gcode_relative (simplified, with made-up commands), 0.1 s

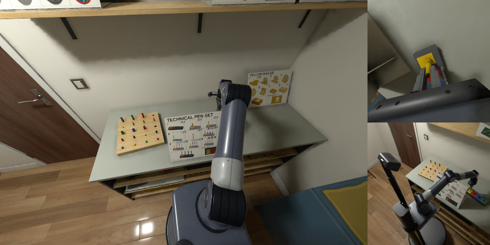R 646 -232 940, 0 -1 -100, 98 -20 0, 13. Base. Head -9 49. Camera 18 140 1598, 64 -11 -76, -16 -99 0

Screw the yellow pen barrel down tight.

G91 G1 X0.0 Y0.0 Z0.0 A0.0 B-0.1 C-11.9 S0.0
